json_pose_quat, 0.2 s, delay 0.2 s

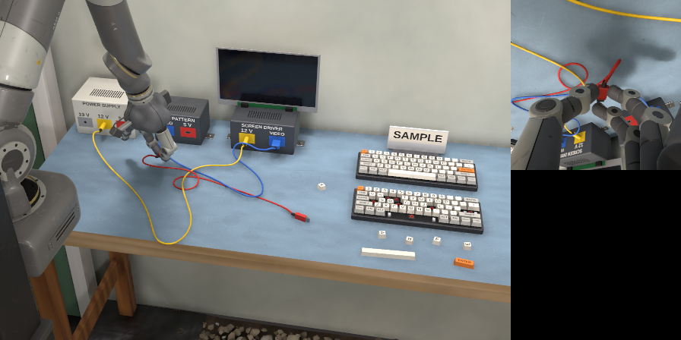R 526 -108 903, 20 -13 -97, 57 82 1, 9, tips 0 -7 175, 30 121 160, 0 26 178, -30 5 175. Camera -733 -653 1822, 79 20 -58, 24 -97 0
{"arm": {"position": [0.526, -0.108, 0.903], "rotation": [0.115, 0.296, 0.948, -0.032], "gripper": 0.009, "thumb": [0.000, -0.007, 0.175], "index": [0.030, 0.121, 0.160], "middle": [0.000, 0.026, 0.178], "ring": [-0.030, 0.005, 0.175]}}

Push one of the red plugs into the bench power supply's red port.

{"arm": {"position": [0.547, -0.050, 0.896], "rotation": [0.140, 0.160, 0.977, -0.017], "gripper": 0.000, "thumb": [0.000, 0.010, 0.167], "middle": [0.000, 0.001, 0.168]}}
